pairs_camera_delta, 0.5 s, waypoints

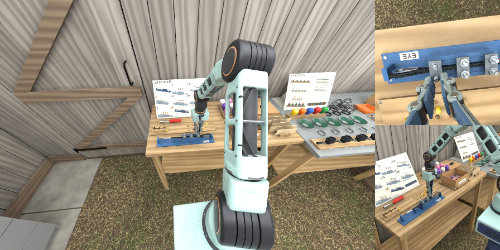R 71 41 850, 0 68 73, -97 18 -17, 12. Base. Camera 725, 0 -69 -73

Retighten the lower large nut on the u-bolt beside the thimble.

position x=+2 y=+0 z=+0 rotation rx=+0.0 ry=+19.7 rz=+21.1 grip=-12 | base forward=+0 left=+0 turn_left=+0.0
